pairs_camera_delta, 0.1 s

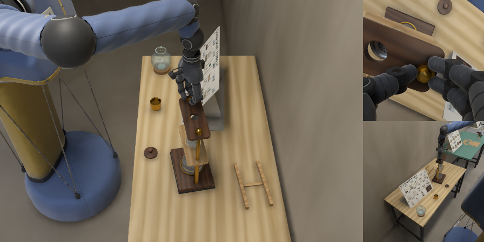R 31 -88 1483, -1 65 76, -47 -67 57, 14, tips 0 -20 176, 15 15 178, -15 18 178. Base. Camera 1421, 1 -66 -75

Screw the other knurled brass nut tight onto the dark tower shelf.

position x=+0 y=-1 z=+0 rotation rx=-0.3 ry=+15.2 rz=+17.9 grip=-14 thumb thumb_x=+0 thumb_y=+12 thumb_z=-5 index index_x=+0 index_y=-7 index_z=-3 middle middle_x=+0 middle_y=-10 middle_z=-4 | base forward=+0 left=+0 turn_left=+0.0
